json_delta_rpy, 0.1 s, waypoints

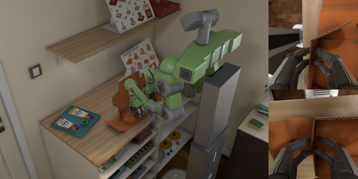R 461 -131 46, 6 0 -100, 3 100 0, 11, tips 18 -11 144, 18 16 146, -18 7 141, -18 -6 140. L 396 65 50, -29 -1 -96, 96 4 -29, 0, tips 18 7 146, 18 -6 145, -18 -8 146, -18 5 145. Base. Camera -556 1216 1357, 53 -61 -58, -76 -65 0

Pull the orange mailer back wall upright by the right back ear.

{"right": {"position": {"x": 1.6, "y": 0.5, "z": -1.9}, "rotation": {"roll": 0.0, "pitch": 0.2, "yaw": 0.0}, "grip": 0.00, "thumb": {"thumb_x": 0.4, "thumb_y": 22.6, "thumb_z": -8.2}, "index": {"index_x": 0.0, "index_y": -13.5, "index_z": -3.5}, "middle": {"middle_x": 0.0, "middle_y": -12.0, "middle_z": -6.1}, "ring": {"ring_x": 0.0, "ring_y": 11.8, "ring_z": -6.2}}, "left": {"position": {"x": 0.2, "y": 0.0, "z": -2.1}, "rotation": {"roll": -0.5, "pitch": -0.6, "yaw": 0.6}, "thumb": {"thumb_x": 0.3, "thumb_y": -21.4, "thumb_z": -11.5}, "index": {"index_x": 0.0, "index_y": 34.2, "index_z": -24.1}, "middle": {"middle_x": 0.0, "middle_y": 37.6, "middle_z": -27.0}, "ring": {"ring_x": 0.0, "ring_y": -28.8, "ring_z": -18.2}}, "base": {"forward": 0.2, "left": -0.2, "turn_left": 0.0}}
